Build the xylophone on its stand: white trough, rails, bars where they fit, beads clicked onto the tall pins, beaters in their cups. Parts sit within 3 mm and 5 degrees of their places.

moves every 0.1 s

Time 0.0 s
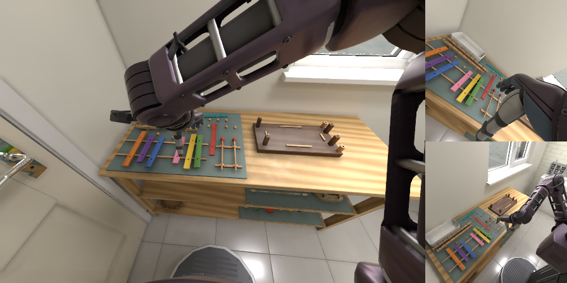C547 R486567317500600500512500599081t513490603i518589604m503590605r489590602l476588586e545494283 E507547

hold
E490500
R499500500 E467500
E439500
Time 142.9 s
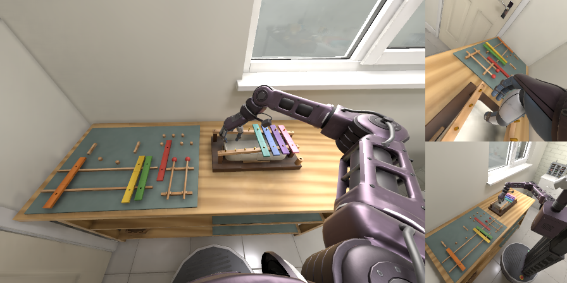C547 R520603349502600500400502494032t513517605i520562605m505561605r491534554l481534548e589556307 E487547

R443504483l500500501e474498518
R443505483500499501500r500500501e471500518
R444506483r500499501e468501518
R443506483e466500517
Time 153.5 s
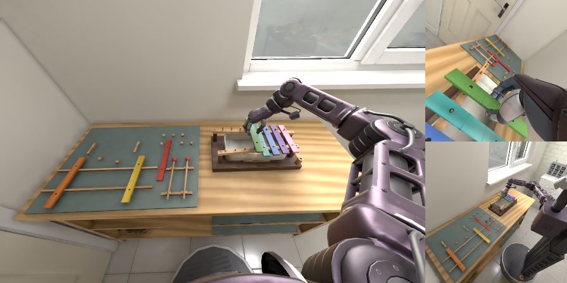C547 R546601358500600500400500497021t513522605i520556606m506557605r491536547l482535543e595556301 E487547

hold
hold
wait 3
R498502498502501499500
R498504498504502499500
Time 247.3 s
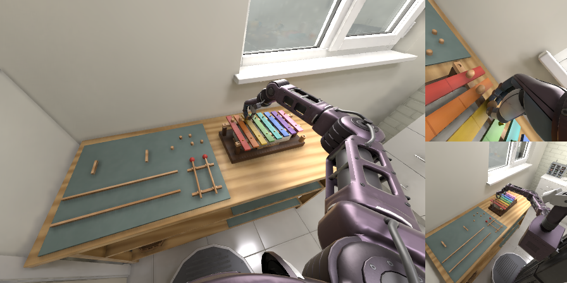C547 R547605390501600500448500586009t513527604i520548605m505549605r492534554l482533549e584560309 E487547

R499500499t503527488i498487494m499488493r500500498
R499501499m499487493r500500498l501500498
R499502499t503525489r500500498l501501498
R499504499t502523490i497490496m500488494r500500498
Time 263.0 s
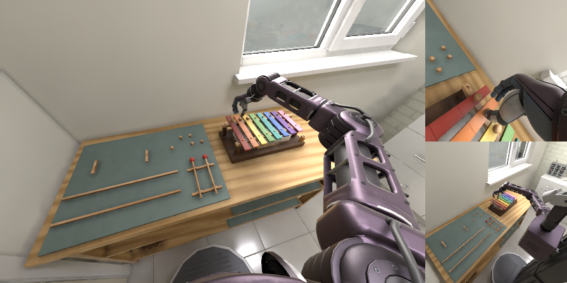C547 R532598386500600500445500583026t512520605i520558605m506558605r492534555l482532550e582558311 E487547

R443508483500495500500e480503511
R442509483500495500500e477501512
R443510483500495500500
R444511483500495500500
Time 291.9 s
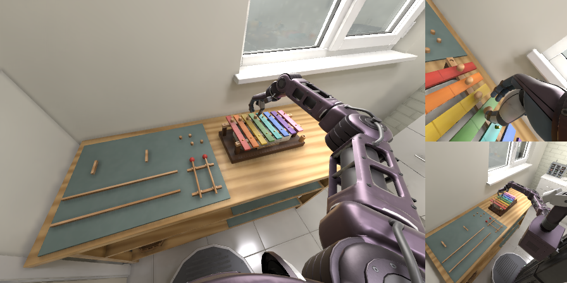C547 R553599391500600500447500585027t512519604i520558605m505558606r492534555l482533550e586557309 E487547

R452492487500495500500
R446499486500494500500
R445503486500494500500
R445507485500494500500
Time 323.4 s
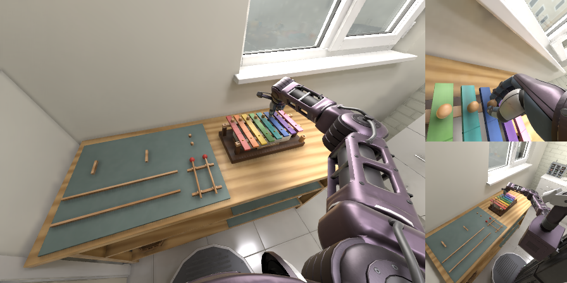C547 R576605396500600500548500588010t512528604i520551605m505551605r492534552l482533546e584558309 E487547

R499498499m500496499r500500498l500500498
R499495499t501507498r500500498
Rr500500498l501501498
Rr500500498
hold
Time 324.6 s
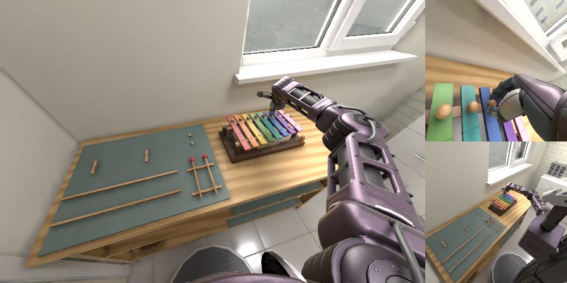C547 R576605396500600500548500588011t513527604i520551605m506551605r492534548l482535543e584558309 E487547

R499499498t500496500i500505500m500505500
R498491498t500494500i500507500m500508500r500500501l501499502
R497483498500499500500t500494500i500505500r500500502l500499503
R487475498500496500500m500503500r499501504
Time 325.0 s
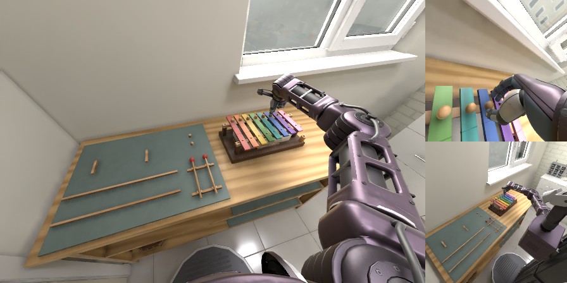C547 R576601396500600500547500588024t513521604i520558605m506559605r492534550l482534545e585557309 E487547

R475472497500493500500r499500504
R458476495500488500500r500500503l501498503e496488504
R446483494500485500500r500499502l501499503
R439492493500482500500r500500502
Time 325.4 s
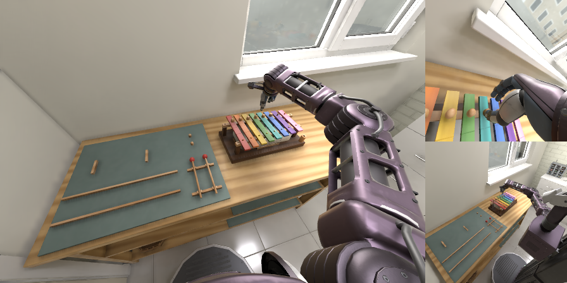C547 R559593394500600500532500595026t513520604i520558605m506559605r492534554l482532549e583552311 E487547

R437497493500482500500
R437502493500482500500l500500501
R437505493500482500500
R438508493500482500500e477504511
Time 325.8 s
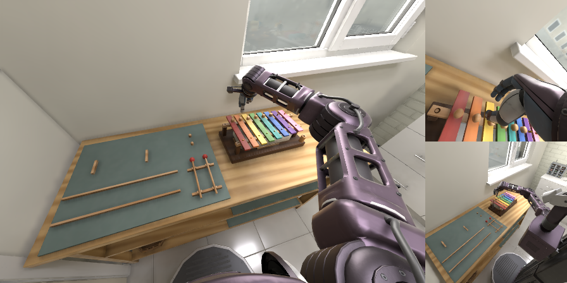C547 R535594392501600500508500600026t513520604i520558605m506559605r492534555l482532550e576554314 E487547

R438510493500482500500e475502511
R439511493500482501500
R439514493500482501500
R440515494500482501500
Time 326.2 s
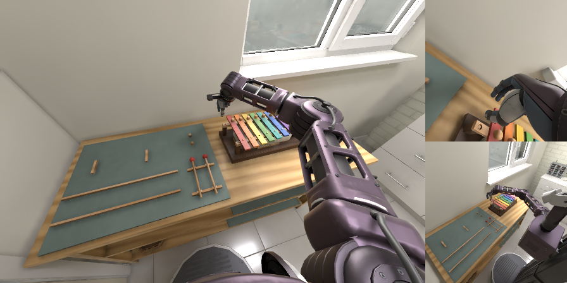C547 R511599390500600500483500599026t513520604i520558605m506559605r492534555l482532550e566555319 E487547

R440518494500483500500
R440520493500483500500
R442522493500483500500
R446525493501484500500e461513502
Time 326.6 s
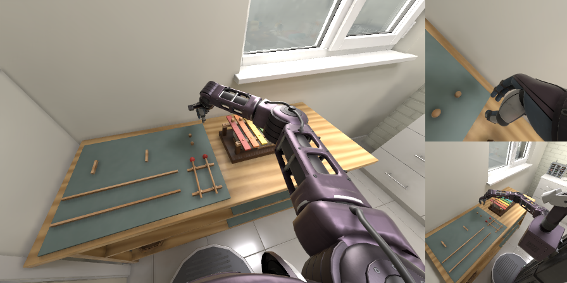C547 R488607388500600499461501592026t513520604i520558605m506559605r492534555l482532550e550560322 E487547

R452527494501486500500e460512501
R462527495501489501500
R472525496500492501500
R485520498
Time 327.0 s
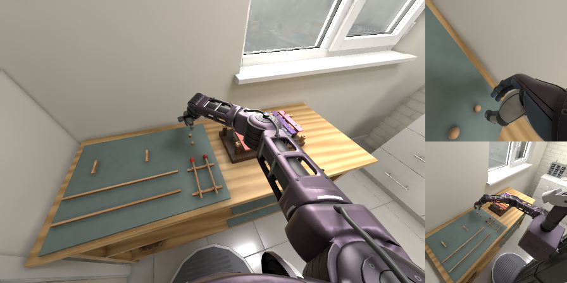C547 R475618386500600499448501586026t513520604i520558605m506559605r492534555l482532550e537566321 E487547

R493514499
R498506499501500500500
hold
hold
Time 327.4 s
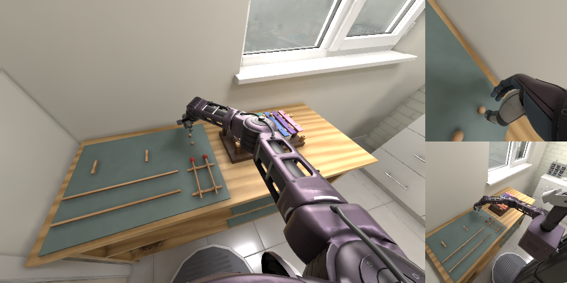C547 R474621386500600500448500585026t513520604i520558605m506559605r492534555l482532550e535568320 E487547

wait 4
R500507499
R500514498
R500521498
R500522499
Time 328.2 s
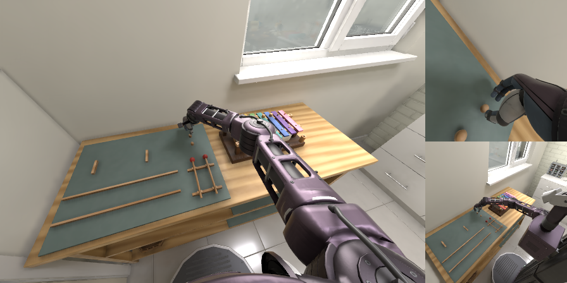C547 R474625386500600500448500585026t513520604i520558605m506559605r492534555l482532550e534571320 E487547

R500519499
R500512499
R499505499
hold
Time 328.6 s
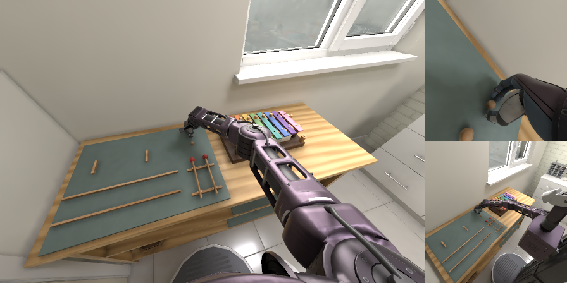C547 R474631386500600500448500585026t513520604i520558605m506559605r492534555l482532550e532574319 E487547

hold
hold
R500500499t500504500i500497500m500495500
hold
Rm500495500
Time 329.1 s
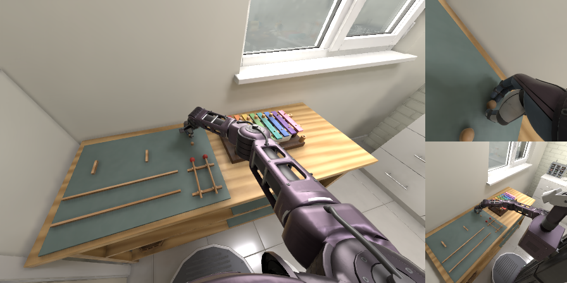C547 R474631386500600500448500585020t513523604i520556605m506555605r492534555l482532550e532574319 E487547

Rt500503500i500497500m500496500
Rt500503500i500497500
Ri500497500
Rt500499500i500501500
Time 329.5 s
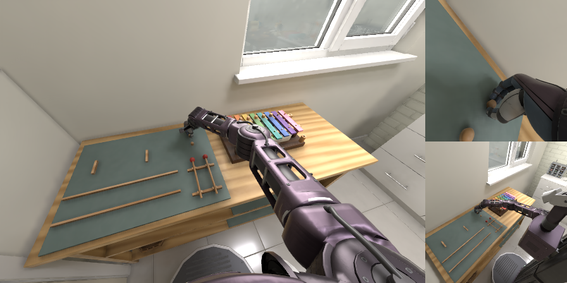C547 R474631386500600500448500585014t513526604i520553605m506552605r492534555l482532550e532574319 E487547

R499498499t500504499i499499500m499497499r500500499
R499492498t500506499i499498500m499496499r500500497l501500498
R500483499
R507472500500502500500t500505499i500497499m500497499
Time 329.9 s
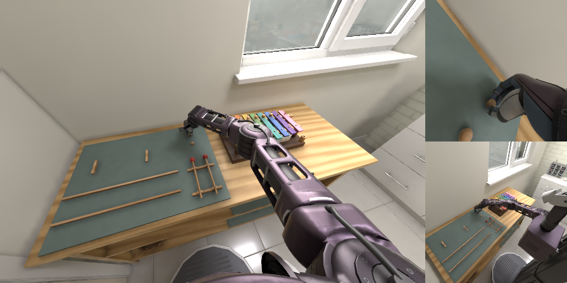C547 R474629386500600500448500585010t513528604i519553605m505549605r492534553l483532548e533572319 E487547

R516464501500504500500i500496499m500497499r500500498l500500498
R531460502500508500500t500505499r500500498e536477506
R543462504500511500500r500500498l500500498e540476505
R552467505500514500500r500500498l500501498
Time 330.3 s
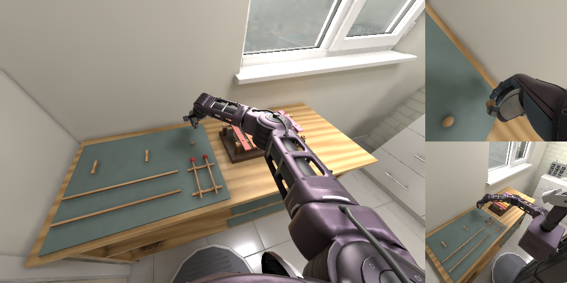C547 R484615387500600501456499590009t513528604i520552605m505548604r492534551l482533546e546565321 E487547

R555471505500515500500t501506498i499496499
R556475505499515500500
R557477505499515499500
R558480505499516499500r500501499l500501499
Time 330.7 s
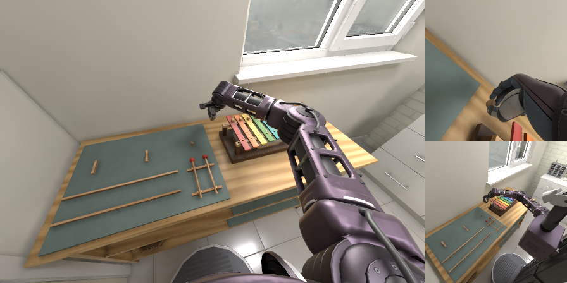C547 R506605390500600500475500597009t513529604i520552605m505548604r492534550l482534545e561559320 E487547

R559481505500516499500e533489490
R559483506500516500500e530488490
R559484506500516500500
R560487506500516500500
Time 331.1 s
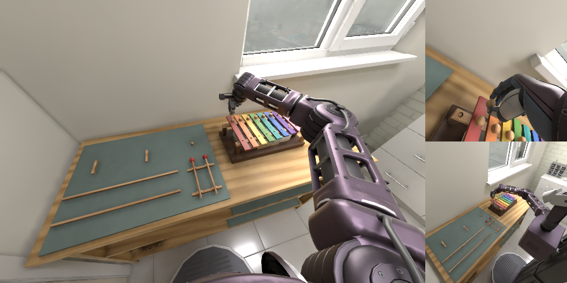C547 R530598392500600500497500600009t513529604i520552605m505548604r492535549l482534544e573555316 E487547

R560487506500516499500
R561489506500516499500
R561490505500516499500
R561493505500517500500
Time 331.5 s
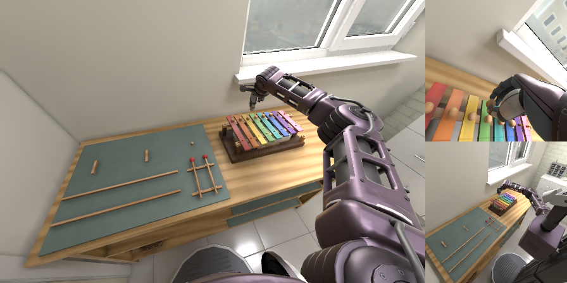C547 R554594395500600500519500598009t513529604i520552605m505548604r492535549l482534544e581554312 E487547

R559496505500517500500e511496493
R557500506500516500500e506496497
R553503505500514499500
R545509504500512499500
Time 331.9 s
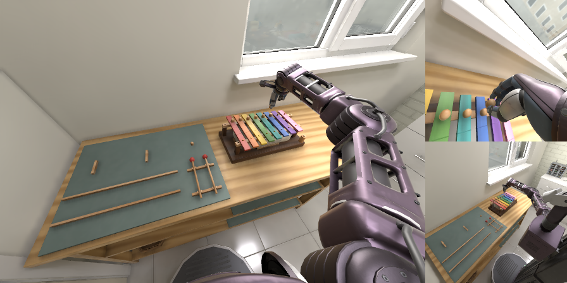C547 R577594397500600499540501592009t513529604i520552605m505548604r492535549l482534544e584553310 E487547

R533513502501509499500
R519514501
R508511500501503500500
R501506499500501500500
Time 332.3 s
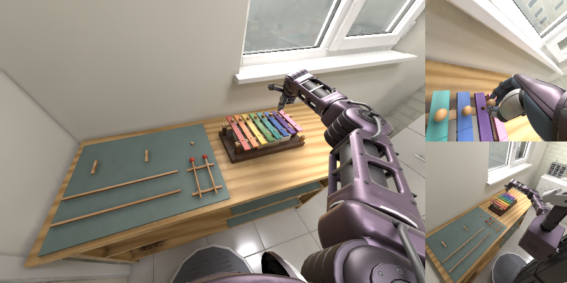C547 R586599398500600500547500588009t513529604i520552605m505548604r492535549l482534544e584555310 E487547

R499502499
R499499499
hold
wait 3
R500502498
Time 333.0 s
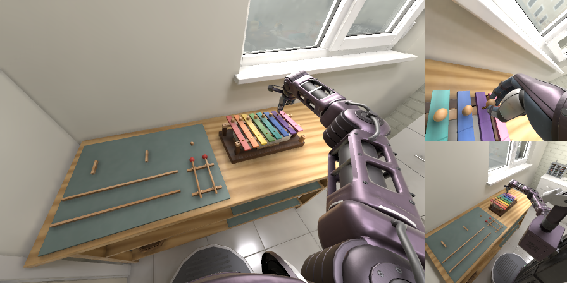C547 R586600399500600500547500588009t513529604i520552605m505548604r492535549l482534544e584556310 E487547

R500506497
R500508497501500499500
R500508497
R499507498
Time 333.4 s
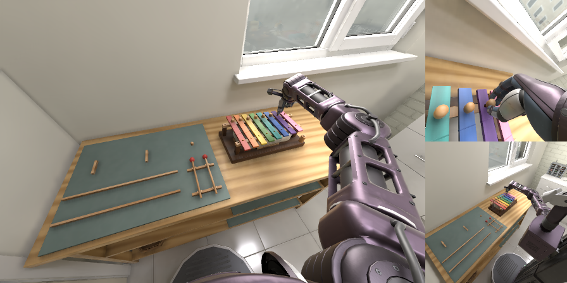C547 R587603398501600501547499588009t513529604i520552605m505548604r492535549l482534544e585557309 E487547

R499505499t500505498i499495498m500499500r500501499
hold
hold
hold
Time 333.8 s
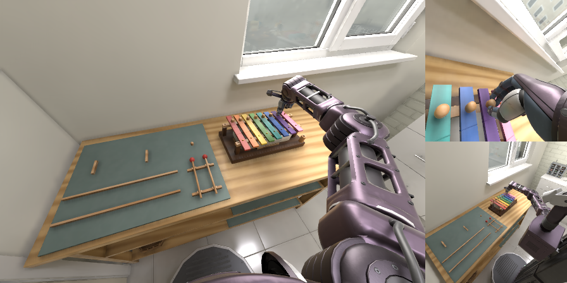C547 R587604398501600501547499588009t512528603i520552605m505548605r492536548l482534544e585558309 E487547

R498500499t500505499i500497499
R497501499t500502500i500499500
Rt500499500i500501500m500501500
Rt500498500i500502500m500503500
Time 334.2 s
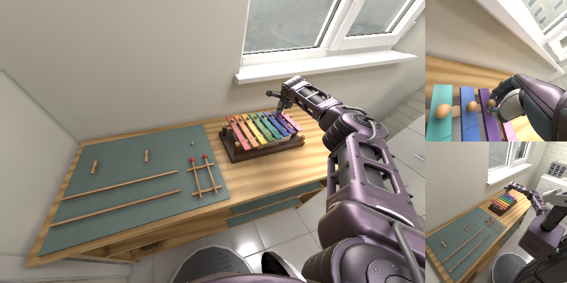C547 R586605398501600501547499588011t512527604i520553605m505549605r492536548l482534544e584558309 E487547

R499495499
R499490499
R499488499i500499500m500501500
R500490499t501499500i500500501m500504500r500500501l500500501
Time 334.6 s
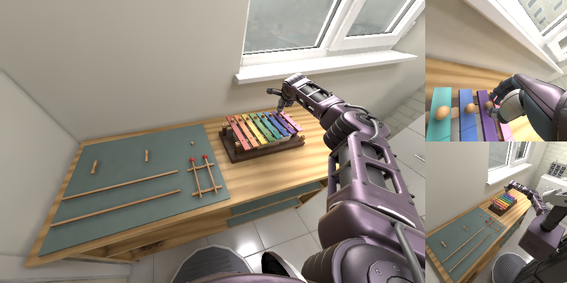C547 R586602398501600501547499588014t512526604i520553605m505551605r492536548l482534544e585557309 E487547

R500494499i500501500r500499505l501498503
Rt500498500i500501500l500499505
Rt500498501i500501500l500500503
R499499498r500500502l500500503
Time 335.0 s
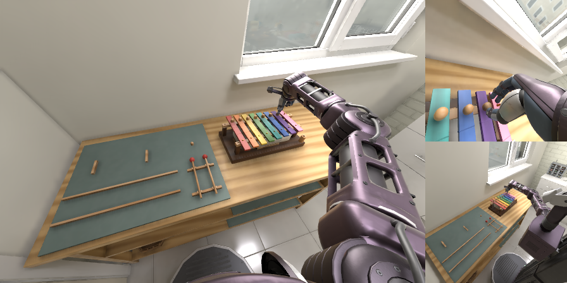C547 R586601398501600501547499588018t512524604i520555605m505555605r492535553l482533548e584556310 E487547

Rr500500502
hold
R499499499t500506500i500495500m500496500r500499502l500500501
hold
Rt500506500i500494500m500496500
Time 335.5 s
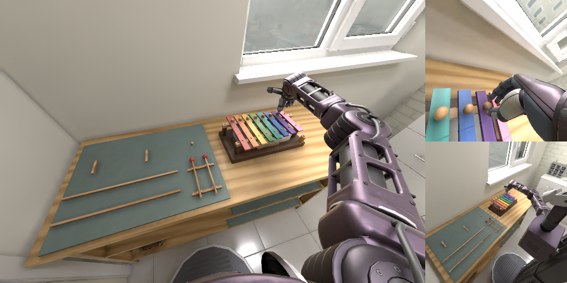C547 R586601398501600501547499588012t512527605i520552606m505552605r492534555l482533550e585556309 E487547

Rt500504500i500495500m500496500
Rt500502500i500498500m500498501
Rt501511496i499495498m500496498r500500499l500500499
Rt500501500i500499500m500498500r499500500l501500500
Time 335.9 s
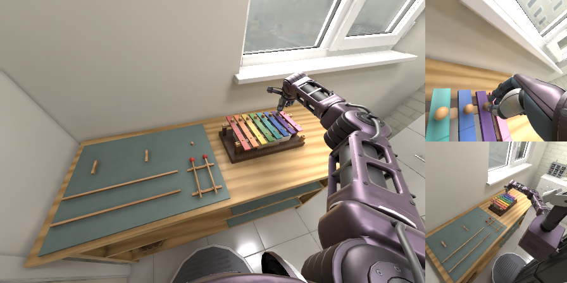C547 R586601398501600501547499588002t513533604i520547605m505548605r492533556l482533550e584556309 E487547

hold
R499500499
R499502499
R499505499
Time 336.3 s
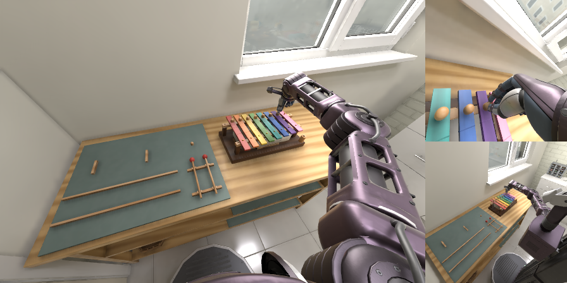C547 R586601398501600501547499588002t513532605i520547606m505547605r491533556l482533550e584557310 E487547

R500507498
R500507498
R499508498
R499508499499500500500m501499500
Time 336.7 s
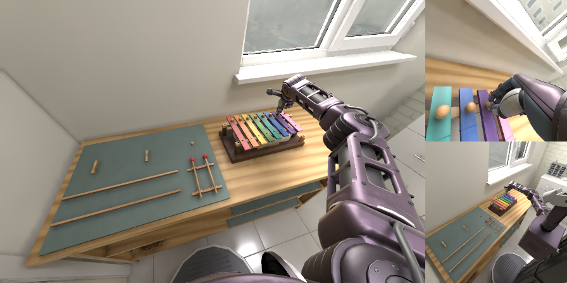C547 R586603399501600501548499588003t513532605i520547606m505548605r491533556l482533550e585558310 E487547

hold
hold
Rm500498500
hold
Rt500494500i500506499m500504500
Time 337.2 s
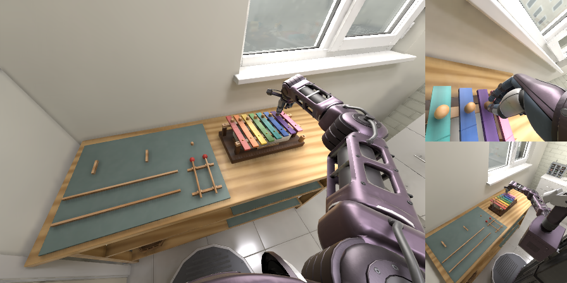C547 R586603399500600501548499588003t513532605i520547606m505548605r491533556l482533550e584558310 E487547

R498503499t500489499i499510498m500508500
R499498499t500488499i499511498m500510500
R499492499t500493499i499507499m500508500
Rt500499500i500501501m500502500
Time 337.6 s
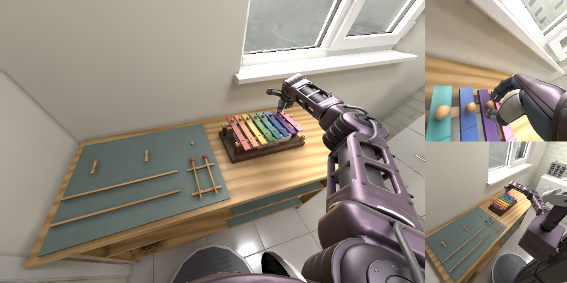C547 R586603398500600500547500588024t513521604i519558604m505557605r491533556l482533550e584557309 E487547

R499499499t500502501i501498502m500499500
R500504499
R500507499
R499506499i500499500m500499500
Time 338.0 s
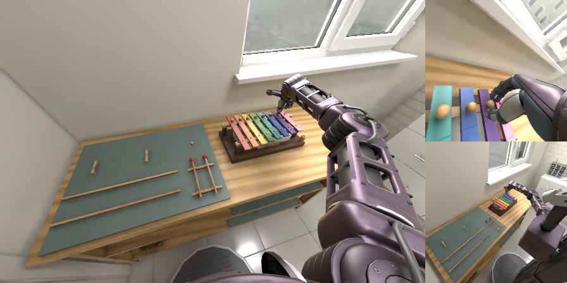C547 R586604398500600500547500588021t513523605i520556606m505556605r491533556l482533550e584558310 E487547

R499503499
hold
hold
Rt500506500i500494500m500495500
hold
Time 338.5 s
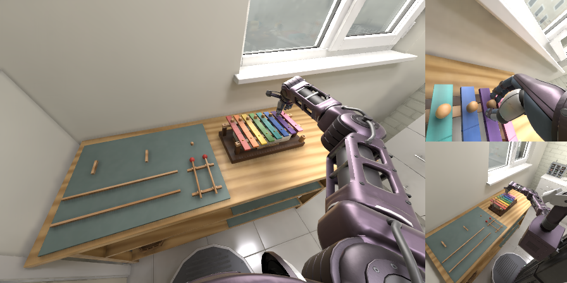C547 R586605398500600500547500588018t513524605i520555606m505555605r491533556l482533550e584558310 E487547

Rm500495500
Rt500504499i499497499m500499500
Rt501508497i499495498m500498498r501500498l500500498
Rt501509497m500497498
Rt501509497i499494498r500500497
Rl501500498
Rm500497500r500500498
Rt500509497r500500498l501500498
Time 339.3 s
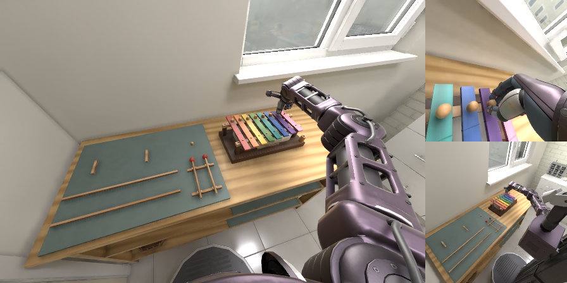C547 R586605398500600500547500588009t513528604i520551605m505550605r492533552l483533547e584558310 E487547

Rr500500498l500500498
R499497499t501510497r500500498
R499495499m500497498r500500498l500500498
Rt501508498i499495499m500498499r500501498
Rl500501499
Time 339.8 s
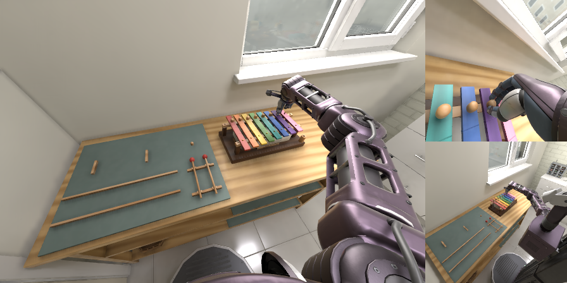C547 R586604398500600500547500588009t513528604i520551605m506550605r492533549l482533544e584558310 E487547

Rl500501499
Rr500501499
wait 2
R499500498t500504499i499497499m500499499
R499502498t500499500i500499500m500499500
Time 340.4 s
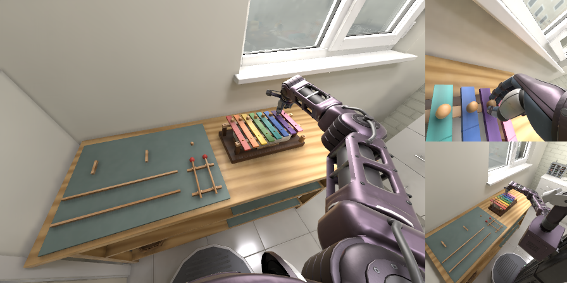C547 R586605398500600500547500588010t513528604i520551606m506550605r492535548l482534543e584558310 E487547

Rt500498500i500502500m500502500
R499498499t500496500i500504500m500504500
R499491499t500493500i500509500m500509500r500500502l500500501
R497484498i500508499r500498503
